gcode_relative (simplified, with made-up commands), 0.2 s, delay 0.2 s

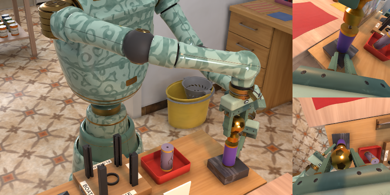R 607 -31 174, 0 -1 -100, -22 -98 1, 54. L 595 9 50, 20 -78 -59, -97 -25 0, 20. Base. Camera 986 -872 816, -56 64 -52, 75 66 1

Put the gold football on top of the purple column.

T1 G91 G1 X0.2 Y0.4 Z-3.3 A0.0 B0.0 C0.0 S44.0
